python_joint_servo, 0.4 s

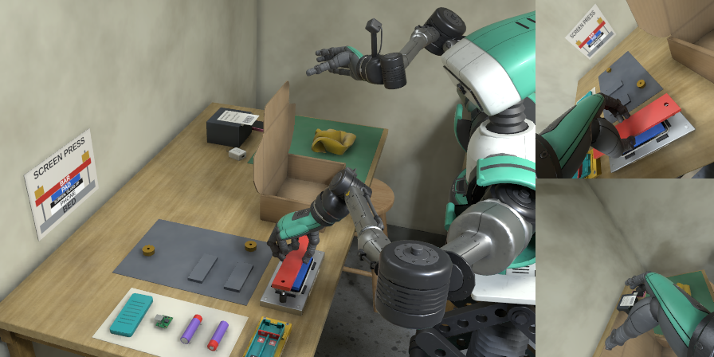R joints 141 51 -104 135 -134 115 -2, 504 -208 360, 95 3 -30, 4 -100 4, 96, tips 15 -12 123, 21 106 124, 4 106 125, -13 107 122, -28 104 102. L joints 120 68 -113 140 54 -71 80, 439 172 68, 0 0 -100, -100 -1 0, 32, tips 15 -23 124, 24 -70 125, 6 -71 125, -10 -42 56, -22 -41 51. Torso joints 189. Base. Camera 210 1113 826, 26 -82 -51, -95 -31 2
right.servo_j([2.465, 0.886, -1.807, 2.357, -2.340, 2.002, -0.034])
right.gripper.move(0.096)
right.move_thumb(0.015, -0.012, 0.123)
right.move_index(0.021, 0.106, 0.124)
right.move_middle(0.004, 0.106, 0.125)
right.move_ring(-0.013, 0.107, 0.122)
right.move_little(-0.028, 0.104, 0.102)
left.servo_j([2.097, 1.181, -1.974, 2.435, 0.939, -1.247, 1.394])
left.gripper.move(0.032)
left.move_thumb(0.015, -0.023, 0.124)
left.move_index(0.024, -0.070, 0.125)
left.move_middle(0.006, -0.071, 0.125)
left.move_ring(-0.010, -0.042, 0.056)
left.move_little(-0.022, -0.041, 0.051)
torso.move(0.189)
base.move(0.000, 0.000, 0.000)

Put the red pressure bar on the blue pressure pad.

left.servo_j([2.085, 1.181, -1.980, 2.434, 0.922, -1.241, 1.399])
left.gripper.move(0.017)
left.move_thumb(0.017, -0.050, 0.116)
left.move_index(0.022, -0.056, 0.122)
left.move_middle(0.006, -0.059, 0.120)
left.move_ring(-0.011, -0.042, 0.056)
left.move_little(-0.021, -0.041, 0.051)
